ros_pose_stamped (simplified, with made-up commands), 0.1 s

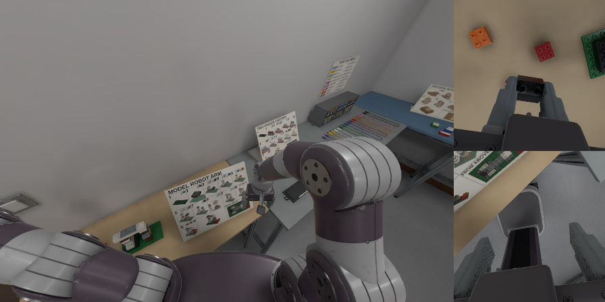R 325 -128 268, 0 0 -100, 0 -100 0, 94. L 199 636 143, 18 0 -98, -3 -100 0, 30. Base. Camera 23 1 872, 72 -1 -69, -1 -100 0
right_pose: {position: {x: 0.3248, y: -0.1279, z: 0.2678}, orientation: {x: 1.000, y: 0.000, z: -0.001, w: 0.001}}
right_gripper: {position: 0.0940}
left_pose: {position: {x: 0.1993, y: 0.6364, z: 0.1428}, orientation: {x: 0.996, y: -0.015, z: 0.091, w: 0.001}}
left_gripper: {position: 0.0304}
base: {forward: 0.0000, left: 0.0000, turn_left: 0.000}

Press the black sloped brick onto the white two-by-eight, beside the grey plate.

right_pose: {position: {x: 0.3248, y: -0.1276, z: 0.2679}, orientation: {x: 1.000, y: 0.000, z: -0.001, w: 0.000}}
left_pose: {position: {x: 0.2085, y: 0.6117, z: 0.1517}, orientation: {x: 0.991, y: -0.102, z: 0.090, w: 0.009}}
left_gripper: {position: 0.0205}
base: {forward: -0.0001, left: 0.0000, turn_left: 0.000}
